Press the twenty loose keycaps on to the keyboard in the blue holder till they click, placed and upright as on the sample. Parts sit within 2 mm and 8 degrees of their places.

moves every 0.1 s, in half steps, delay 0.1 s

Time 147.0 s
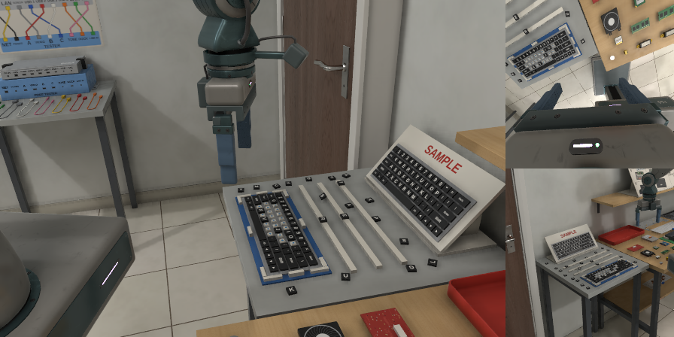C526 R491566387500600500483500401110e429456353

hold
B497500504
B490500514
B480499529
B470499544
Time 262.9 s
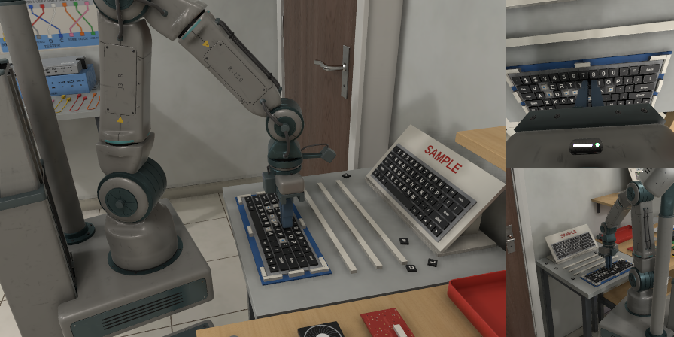C526 R512627436500600500517500401005e449507439

R500512500
hold
hold
R500496500
R504484499500500500521
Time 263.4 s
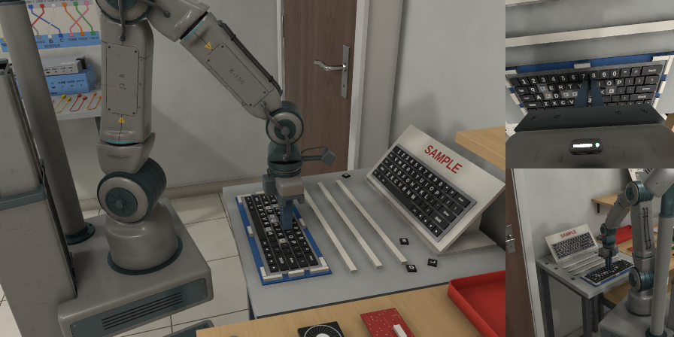C526 R512627436500600500517500401005e449507439

R527474494500504500500
R557472487500508500500
R591480479502514501500
R612484473500518500500
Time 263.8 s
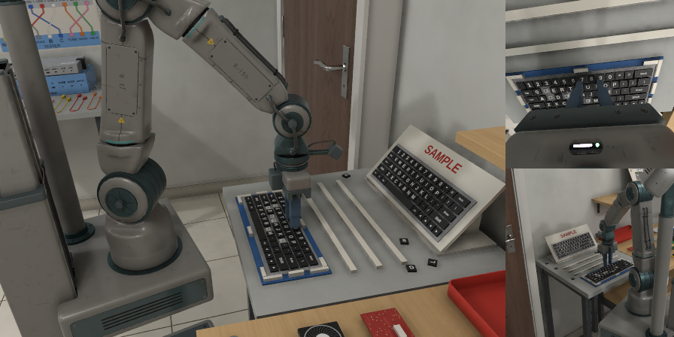C526 R517623435500600500514500401026e450507439

R621490469500520500500
R623494470500520500500
R622500472501520498500
R622506472501518498500
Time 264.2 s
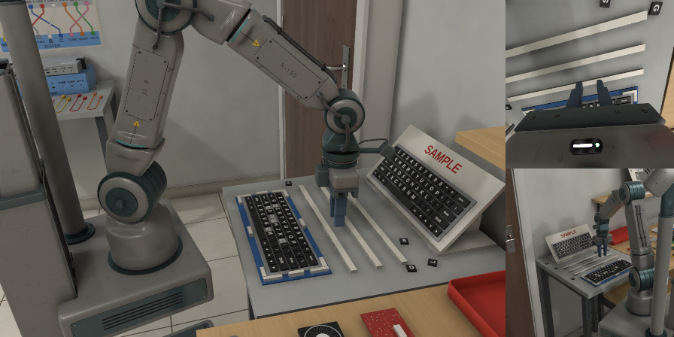C526 R540621429499600500501500400026e468513435

R616512472500518500500
R605518475500516500500e584554481
R577520483499512497500
R548518488499508497500
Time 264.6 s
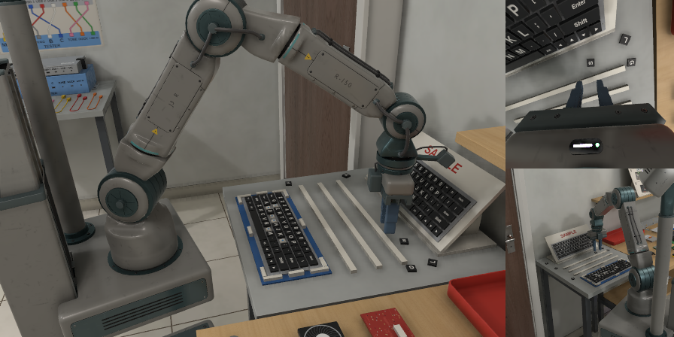C526 R566624423499600500487500401026e490525431

R520510496
R507506498
hold
hold
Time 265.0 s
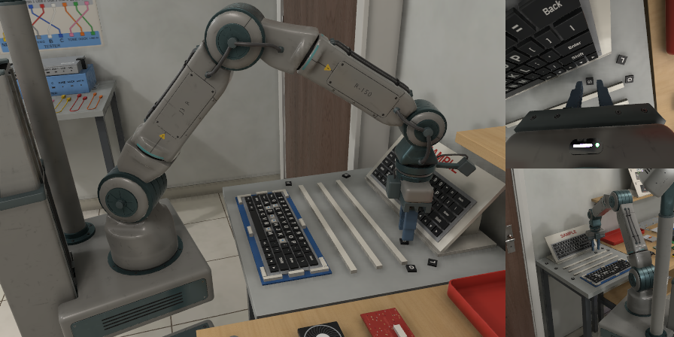C526 R570626421499600500485500401026e493527431

hold
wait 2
R499512502
R499524502
R499526502502500501500
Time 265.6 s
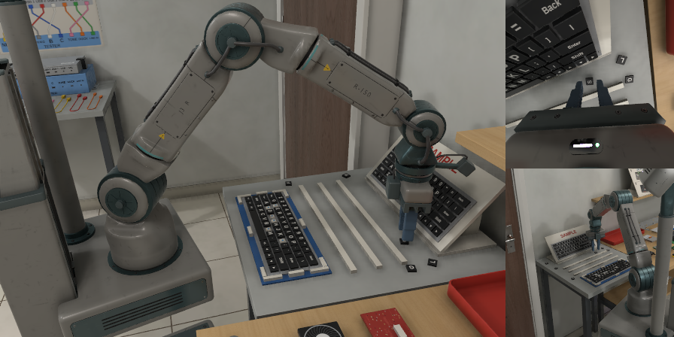C526 R570627422500600500485500401026e493528431

R499516502
hold
hold
R500500500500500500486
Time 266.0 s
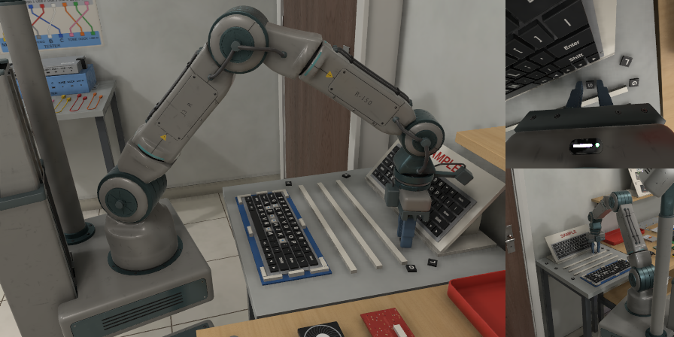C526 R570630422499600501485501401026e494528431

hold
hold
hold
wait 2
R500484500
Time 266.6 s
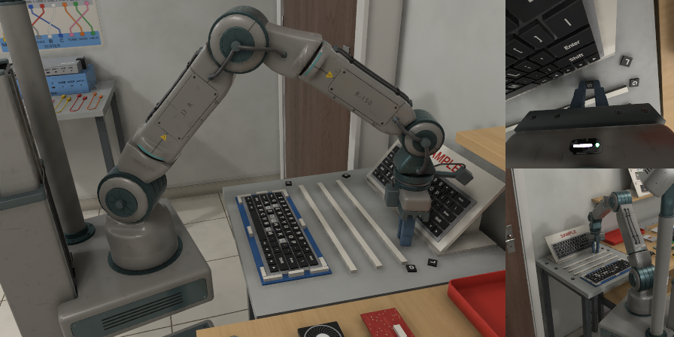C526 R570630422499600501485501401016e494528431

R496470501500502500500
R475462513500514500500
R447468527500528500500
R416474545500544500500
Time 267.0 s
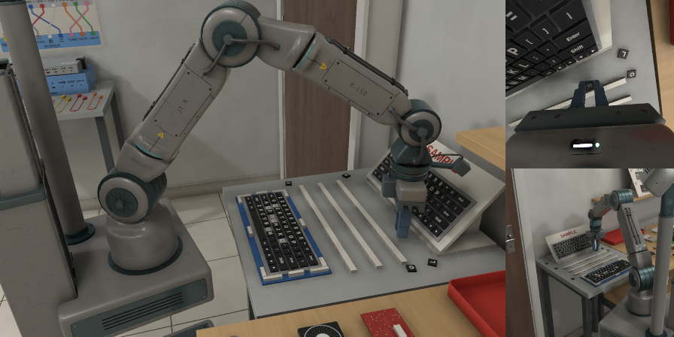C526 R565624424500600501476501403016e488524433

R394480555500556500500
R384486562499562502500
R382490561499562502500
R384496562499562502500
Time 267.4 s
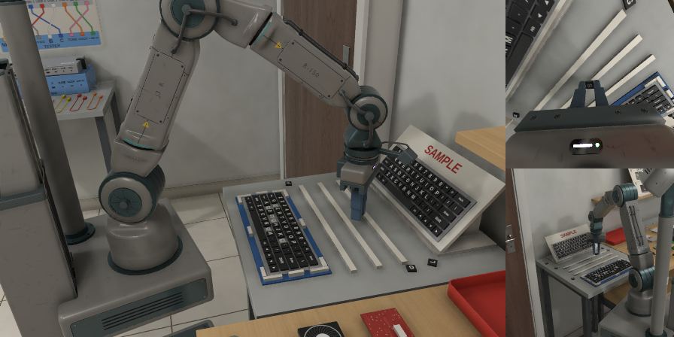C526 R546621435500600500444500417016e475515439

R382500561499562502500
R384506562501562503500
R384510560502562501500
R391516558500560500500
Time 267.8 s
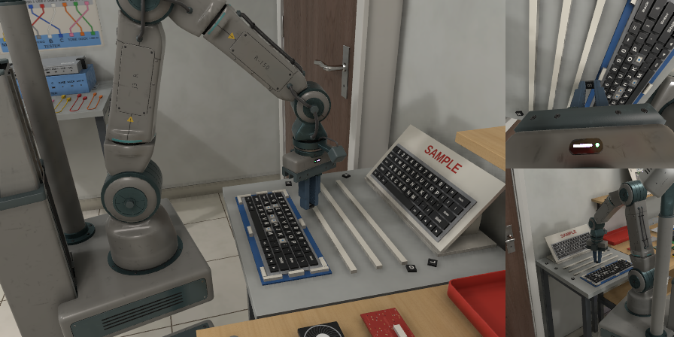C526 R522621447500600500414500449016e456509443

R399518552499554502500
R427522538501540503500
R455520523502524501500
R482512511500512500500
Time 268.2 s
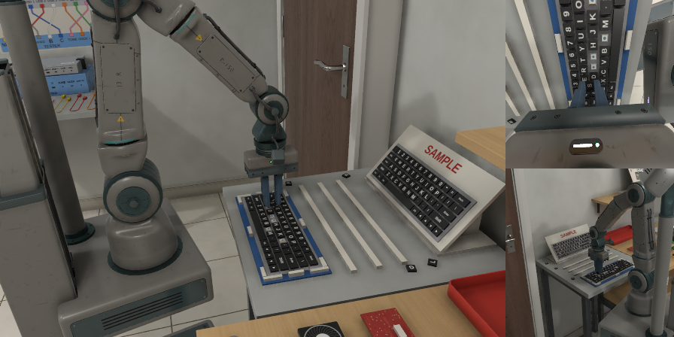C526 R504626457500600500402500481016e442506442

R494504505
hold
hold
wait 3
R501504498
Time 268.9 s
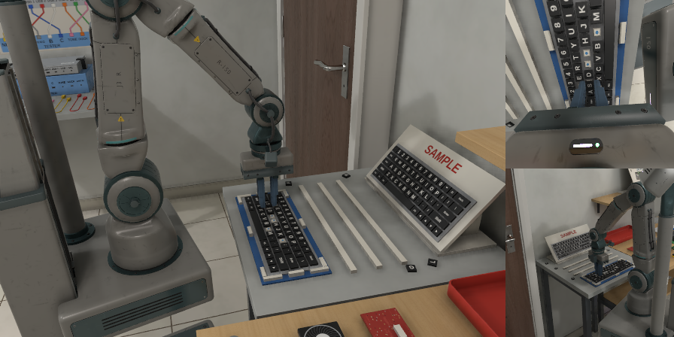C526 R503626457500600500401500483016e442506442

R501506498
hold
R500502500500500500510
R500500500500500500506
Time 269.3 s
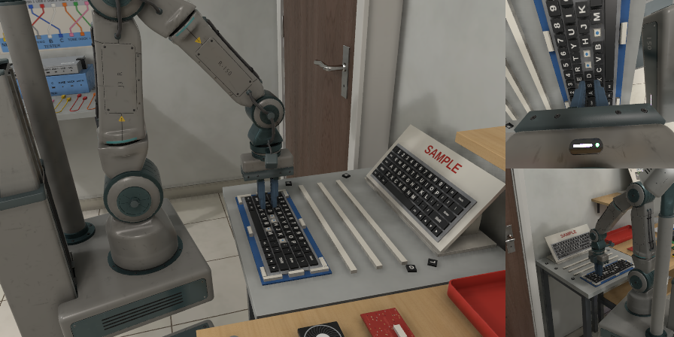C526 R503627457500600500401500483017e442506442

hold
hold
hold
R500494500
R500488500500500500486
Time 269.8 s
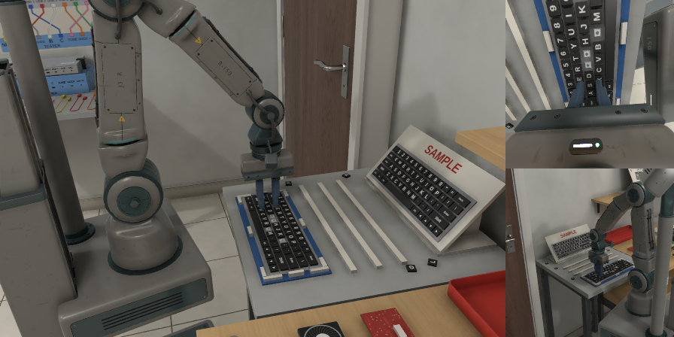C526 R503627457500600500401500483022e442506442

hold
hold
R500512500
R500520500
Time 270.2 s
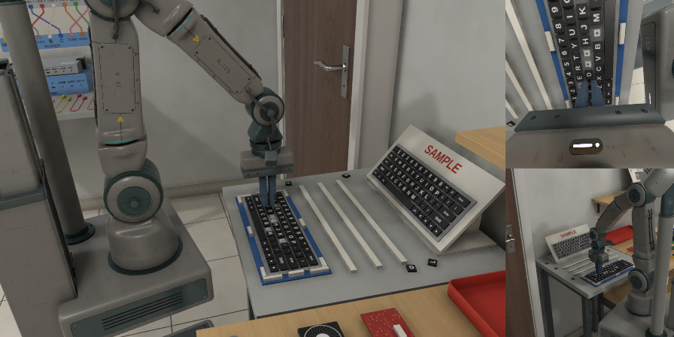C526 R503626457500600500401500483005e441506442

R500518500
hold
R500510500
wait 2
R500496500
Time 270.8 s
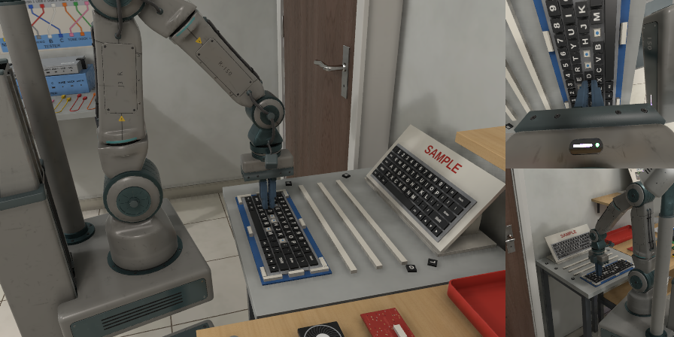C526 R503627457500600500401500483005e443506443

R503484505500500500520
R512474527500504500500
R525474554500510500500
R540482584500516500500
